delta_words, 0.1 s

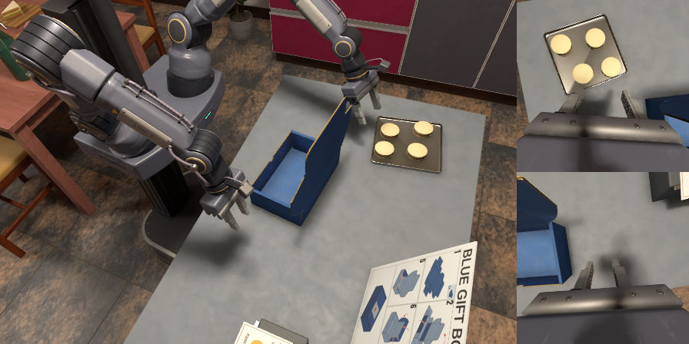R -121 767 449, 21 97 -13, -52 0 -85, 35. L 254 798 802, 33 89 -31, -67 -1 -74, 70. Base. Camera 1759, -8 79 60, 100 10 0

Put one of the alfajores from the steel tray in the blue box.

R down 1 near 1 L right 48 down 5 near 30 tipnear 2 cw 2 tipright 3 B500500500
